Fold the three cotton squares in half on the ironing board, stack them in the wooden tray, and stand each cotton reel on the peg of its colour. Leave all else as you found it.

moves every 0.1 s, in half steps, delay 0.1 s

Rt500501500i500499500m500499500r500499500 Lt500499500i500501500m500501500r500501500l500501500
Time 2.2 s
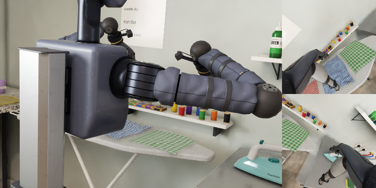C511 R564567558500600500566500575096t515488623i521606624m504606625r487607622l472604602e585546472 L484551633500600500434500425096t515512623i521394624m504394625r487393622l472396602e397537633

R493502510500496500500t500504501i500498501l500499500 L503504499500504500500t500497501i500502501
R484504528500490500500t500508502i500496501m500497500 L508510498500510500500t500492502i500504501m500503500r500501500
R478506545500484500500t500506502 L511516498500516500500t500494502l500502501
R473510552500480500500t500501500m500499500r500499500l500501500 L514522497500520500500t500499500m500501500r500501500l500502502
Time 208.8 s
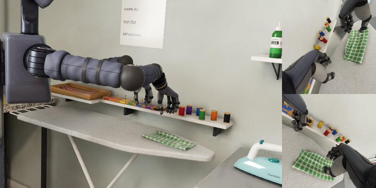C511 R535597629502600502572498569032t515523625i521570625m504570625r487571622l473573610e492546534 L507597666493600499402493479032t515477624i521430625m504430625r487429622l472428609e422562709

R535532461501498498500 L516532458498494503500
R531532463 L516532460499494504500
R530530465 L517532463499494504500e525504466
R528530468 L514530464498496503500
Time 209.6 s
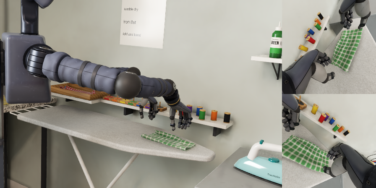C511 R547610615503600502571497571032t515523625i521570625m504570625r487571622l473573610e490550528 L513610650488599497405488472032t515477624i521430625m504430625r487429622l472428609e430566695

R516518482 L508516481499498502500
R509510489 L503510488
hold
L499500502
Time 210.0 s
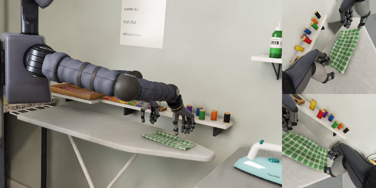C511 R550613612503600503570496571032t515523625i521570625m504570625r487571622l473573610e489552527 L514613647487599496405486471032t515477624i521430625m504430625r487429622l472428609e432567690

hold
hold
hold
L501506498
L501514498
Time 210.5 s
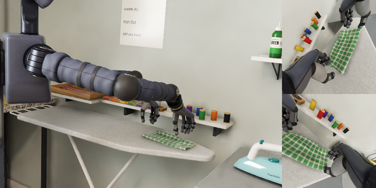C511 R550613612503600503570496571032t515523625i521570625m504570625r487571622l473573610e489552526 L514613647487599496405486471032t515477624i521430625m504430625r487429622l472428609e432568691

L503522499
L504524501
L507524500
L507524500
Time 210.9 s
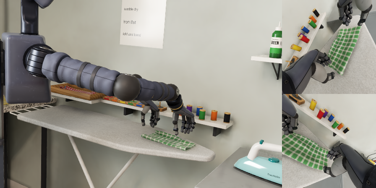C511 R550613612503600503570496571032t515523625i521570625m504570625r487571622l473573610e489552526 L515618647487599496405486471032t515477624i521430625m504430625r487429622l472428609e432569689

L506524502
L505524503
L507522507
L509518508
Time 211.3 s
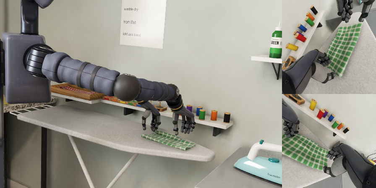C511 R550613612503600503570496571032t515523625i521570625m504570625r487571622l473573610e489552527 L517624648487599496405486471032t515477624i521430625m504430625r487429622l472428609e432572687

L510516514
L513514516
L514510519
L514508519
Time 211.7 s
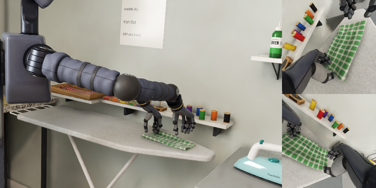C511 R550613612503600503570496571032t515523625i521570625m504570625r487571622l473573610e489552527 L520627651487599496405486471032t515477624i521430625m504430625r487429622l472428609e432572686

L512506518
L512504515
L511502512
L510500511
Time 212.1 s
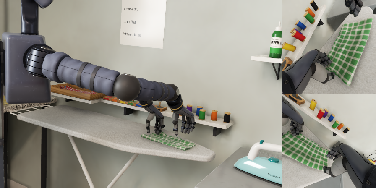C511 R550613612503600503570496571032t515523625i521570625m504570625r487571622l473573610e489552527 L522628654487599496405486471032t515477624i521430625m504430625r487429622l472428609e433572685

hold
L501500503
hold
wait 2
R500504500 L500486500
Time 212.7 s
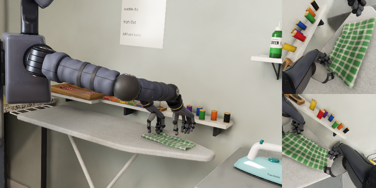C511 R550613612503600503570496571032t515523625i521570625m504570625r487571622l473573610e489552527 L523628655487599496405486471032t515477624i521430625m504430625r487429622l472428609e433572685

R501506498 L500472500e503482509
R501508496 L498464499
R501510496 L495466497
R502512494 L494474491
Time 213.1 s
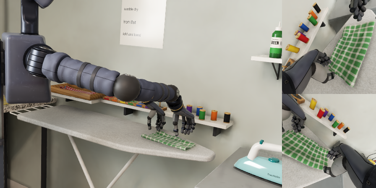C511 R550614612503600503570496571032t515523625i521570625m504570625r487571622l473573610e489553526 L523623655487599496405486471032t515477624i521430625m504430625r487429622l472428609e434569687

R502512494 L493486486499500497500
R502514494 L490494472503500492500
R502516494 L485498457504500486500
R501516496 L482498448506500483500
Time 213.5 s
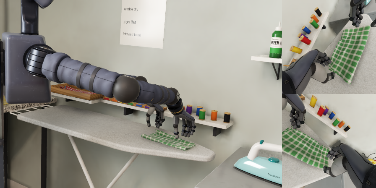C511 R551617610503600503571496571032t515523625i521570625m504570625r487571622l473573610e488554526 L521619650491600497405491471032t515477624i521430625m504430625r487429622l472428609e433570688

R502516497 L481500445506500483500
R502516497 L482500450504500486500
R501518498 L486502462501500491500
R500518500 L489512476501500496500
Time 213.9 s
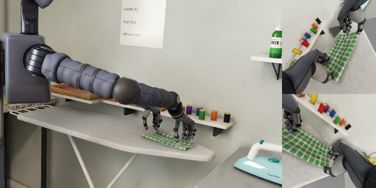C511 R551621609503600503571496571032t515523625i521570625m504570625r487571622l473573610e488556527 L518619639503600501404503471032t515477624i521430625m504430625r487429622l472428609e432573686

R499518502 L491522485
R500516500 L492528490e499508494
R500512500 L494526494
R500508500 L497516498
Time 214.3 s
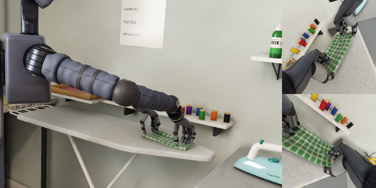C511 R551625609503600503571496571032t515523625i521570625m504570625r487571622l473573610e488557527 L516624636504600501405504471032t515477624i521430625m504430625r487429622l472428609e431575685

hold
L500500500
hold
L500500500
R500504500 L500506500
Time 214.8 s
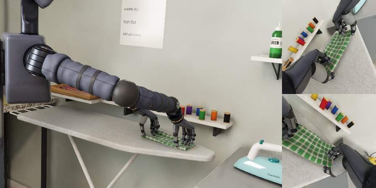C511 R551626609503600503571496571032t515523625i521570625m504570625r487571622l473573610e488557527 L516626636504600501404504471032t515477624i521430625m504430625r487429622l472428609e431576685

R500510500 L500512500
R497516501 L500516500
R498518499 L499516502
R500516500 L499514502
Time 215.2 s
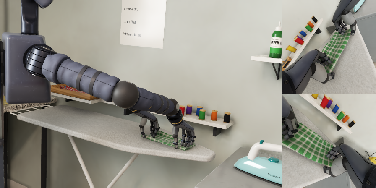C511 R551629609503600503570496571032t515523625i521570625m504570625r487571622l473573610e488559528 L516629636504600501404504471032t515477624i521430625m504430625r487429622l472428609e431577684

R500512500 L500512500
R500508500 L500508500
hold
Lt501501500
